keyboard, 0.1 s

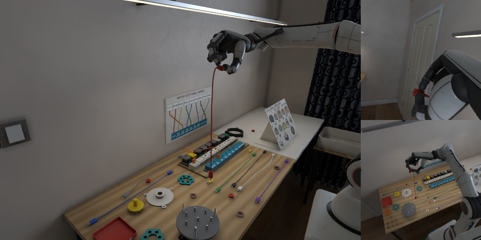R 129 88 737, -36 69 -63, -81 -56 -15, 2, tips 25 49 155, 26 81 157, 10 65 88, -14 61 79, -31 60 72. Base. Camera 717, 0 35 94, 100 -1 0

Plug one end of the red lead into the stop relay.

> x2 B -8 -30 0.0
